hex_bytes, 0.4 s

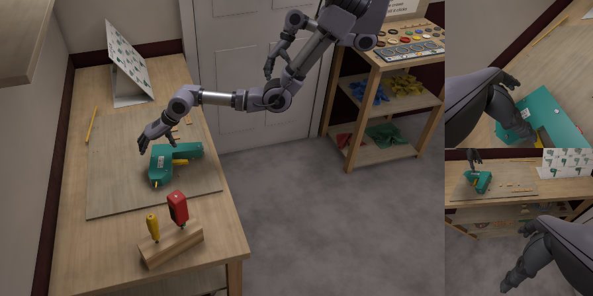R 220 796 1312, 26 82 -51, -91 39 16, 96, tips 15 -12 123, 26 105 124, 5 106 125, -16 106 122, -40 102 103. L -266 874 965, 0 100 0, 100 0 5, 96, tips 15 9 124, 26 -103 125, 5 -103 125, -16 -103 122, -39 -100 104. Base. Camera 1846, -2 68 73, 100 4 0

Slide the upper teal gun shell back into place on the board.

8008008008008008000008008008008008008008008008008008008008008008008048138A7800800800000800800800800800800800800800800800800800800800800800800
